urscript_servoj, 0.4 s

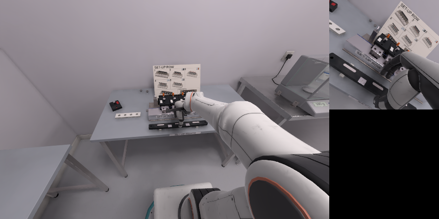R joints 4 -13 133 -1 27 -15, 528 -1 897, 0 0 -100, 100 0 0, 68, tips 21 21 176, 34 110 178, 9 111 178, -14 57 93, -30 56 84. Torso joints 383. Base. Head -6 42. Camera 24 148 1457, 74 -8 -67, -10 -99 0
servoj([0.0662, -0.2273, 2.3170, -0.0234, 0.4685, -0.2600])
rq_move(128)
set_thumb([0.021, 0.021, 0.176])
set_index([0.034, 0.110, 0.178])
set_middle([0.009, 0.111, 0.178])
set_ring([-0.014, 0.057, 0.093])
set_little([-0.030, 0.056, 0.084])
set_torso([0.383])
set_base([0.000, 0.000, 0.0000])
set_head([-0.1044, 0.7334])

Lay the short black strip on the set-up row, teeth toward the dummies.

servoj([0.0683, -0.1974, 2.3485, 0.0156, 0.3967, -0.2641])
rq_move(147)
set_thumb([0.021, 0.026, 0.176])
set_index([0.034, 0.105, 0.178])
set_middle([0.009, 0.106, 0.178])
set_ring([-0.014, 0.058, 0.093])
set_little([-0.030, 0.055, 0.084])
set_base([0.000, 0.000, 0.0001])
